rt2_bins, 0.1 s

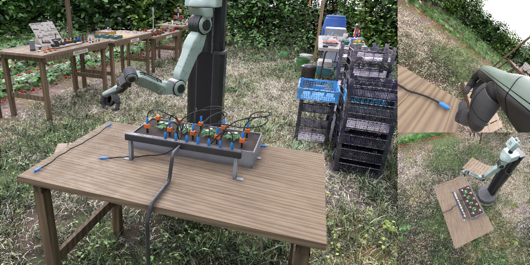R 527 -387 847, 0 -5 -100, -9 -99 5, 10, tips 22 36 128, 23 77 130, 8 52 89, -13 49 79. Base. Camera 2197 656 1507, -89 -27 -38, -30 95 3

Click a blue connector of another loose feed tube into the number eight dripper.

0 128 128 122 128 128 128 233 128 128 128 128 128 128 128 128 128 128 128 128 128 128 128
